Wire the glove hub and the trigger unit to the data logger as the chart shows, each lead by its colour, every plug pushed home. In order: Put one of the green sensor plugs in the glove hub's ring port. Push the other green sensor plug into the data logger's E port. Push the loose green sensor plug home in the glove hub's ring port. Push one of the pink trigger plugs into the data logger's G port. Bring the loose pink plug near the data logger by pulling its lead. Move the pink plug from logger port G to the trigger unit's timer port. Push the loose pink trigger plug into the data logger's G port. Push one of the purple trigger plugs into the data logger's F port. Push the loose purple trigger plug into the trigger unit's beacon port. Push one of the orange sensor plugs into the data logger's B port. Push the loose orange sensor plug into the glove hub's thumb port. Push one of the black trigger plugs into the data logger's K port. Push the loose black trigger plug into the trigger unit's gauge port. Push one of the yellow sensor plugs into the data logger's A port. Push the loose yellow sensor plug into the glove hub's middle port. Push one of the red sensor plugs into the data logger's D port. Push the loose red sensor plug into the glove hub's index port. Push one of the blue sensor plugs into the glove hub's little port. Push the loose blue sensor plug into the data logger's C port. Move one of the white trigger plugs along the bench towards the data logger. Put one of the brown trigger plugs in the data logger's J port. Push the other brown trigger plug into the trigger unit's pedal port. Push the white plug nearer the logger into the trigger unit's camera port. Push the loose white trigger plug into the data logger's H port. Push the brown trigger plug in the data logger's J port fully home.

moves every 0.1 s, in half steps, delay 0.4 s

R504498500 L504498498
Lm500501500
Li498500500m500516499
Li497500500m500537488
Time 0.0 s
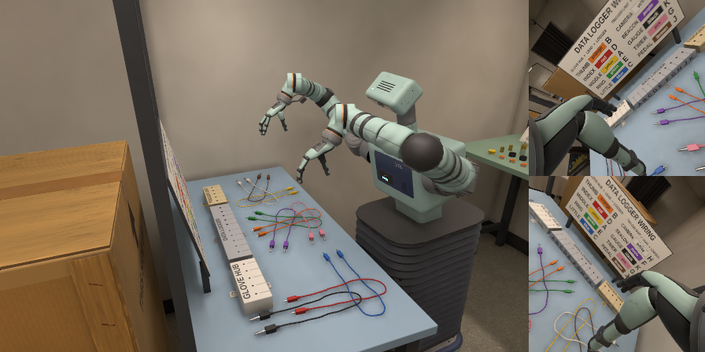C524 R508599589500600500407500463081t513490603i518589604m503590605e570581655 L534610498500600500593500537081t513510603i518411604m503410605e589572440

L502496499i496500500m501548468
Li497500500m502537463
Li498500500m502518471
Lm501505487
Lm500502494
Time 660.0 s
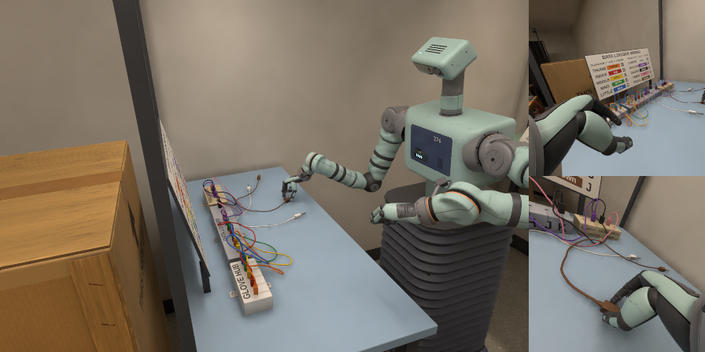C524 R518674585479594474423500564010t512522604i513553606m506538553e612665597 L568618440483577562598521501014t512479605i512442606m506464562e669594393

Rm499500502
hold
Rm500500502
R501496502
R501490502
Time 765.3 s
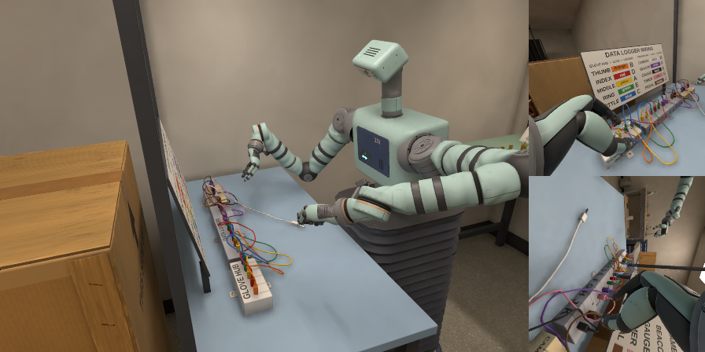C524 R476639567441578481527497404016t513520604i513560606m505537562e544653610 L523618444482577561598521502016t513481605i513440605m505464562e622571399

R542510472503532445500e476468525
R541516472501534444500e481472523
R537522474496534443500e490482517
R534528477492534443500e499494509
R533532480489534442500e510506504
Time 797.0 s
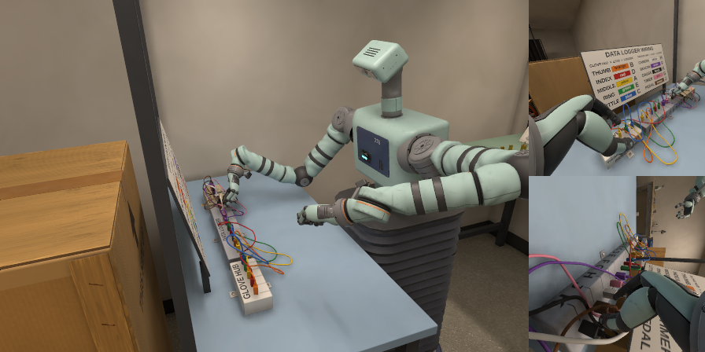C524 R457655552438576482528500404021t514516605i512563606m505536562e537653596 L523619444482577561598521502016t513481605i513440605m505464562e622571399

Rt500506499
hold
hold
hold
hold
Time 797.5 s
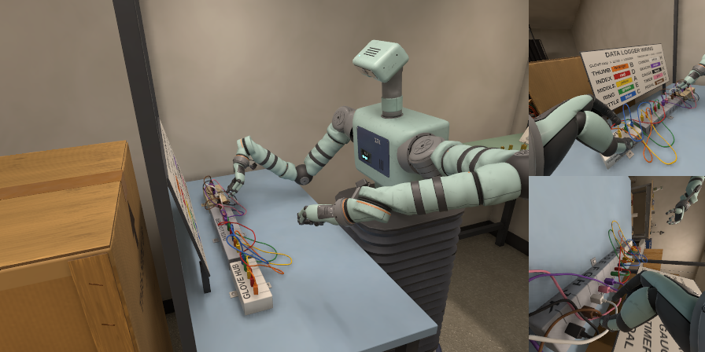C524 R461648553438577482528500404015t513519605i513557606m505536562e537652598 L523619444482577561598521502016t513481605i513440605m505464562e622571399

R502496504
hold
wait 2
R511488511t500495500i500505500
R520478522500502500500
R530464537499504498500i500504500
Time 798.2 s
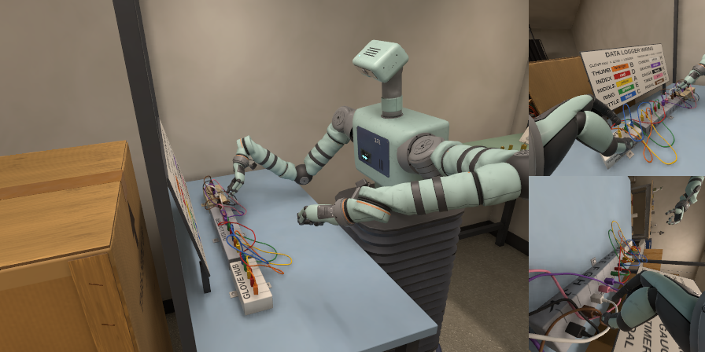C524 R461648553438577482529500404012t513522604i513557605m505536562e537652598 L523619444482577561598521502016t513481605i513440605m505464562e622571399

R536452556501506497500
R535454579501508497500e510482565
R524462596498508496500e517482567
R508476609498510496500e518480564
R494490617501512497500e519482557
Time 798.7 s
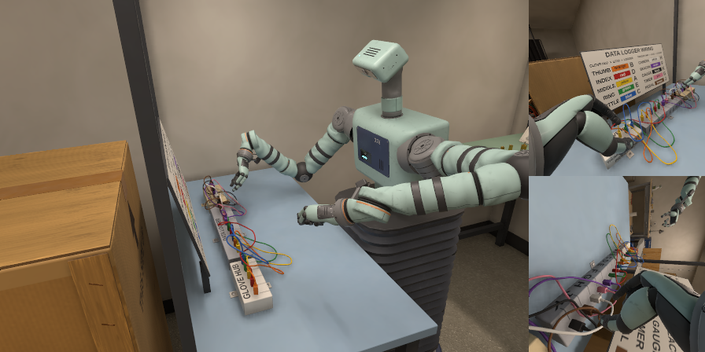C524 R467641561438577484525501403019t513517604i513562605m505536562e538650608 L523619444482577561598521502016t513481605i513440605m505464562e622571399

R489494610501512497500e517482547
R492496596499510498500e513484536
R494496570500508500500
R496498543502506499500
R499496520
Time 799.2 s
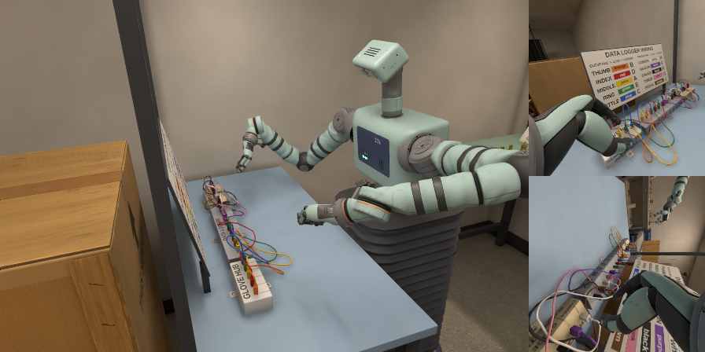C524 R468636590439579490516500401019t513517604i513562605m505536562e544645624 L523619444482577561598521502016t513481605i513440605m505464562e622571399

hold
hold
R502498499
hold
hold
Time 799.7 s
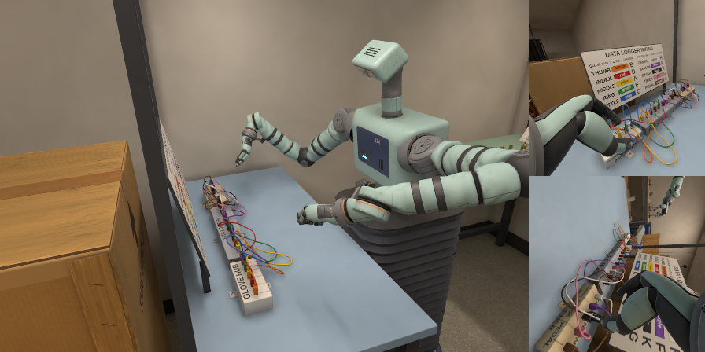C524 R467636601439579493512500401019t513517604i513562605m505536562e545643628 L523619444482577561598521502016t513481605i513440605m505464562e622571399

hold
hold
hold
R502498499
hold
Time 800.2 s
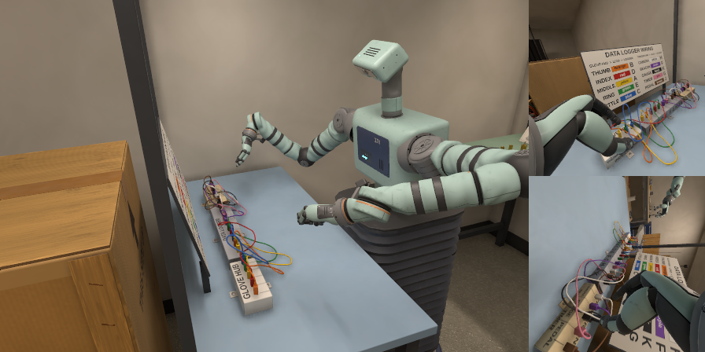C524 R467636601439579493512500401019t513517604i513562605m505536562e545643628 L523619444482577561598521502016t513481605i513440605m505464562e622571399

hold
hold
hold
hold
hold
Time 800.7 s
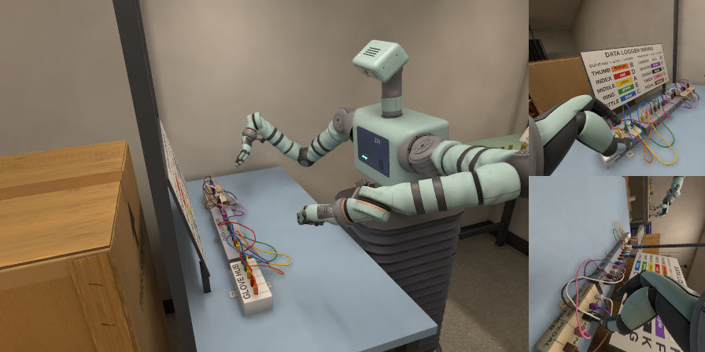C524 R467636601439579493512500401019t513517604i513562605m505536562e545643628 L523619444482577561598521502016t513481605i513440605m505464562e622571399

done
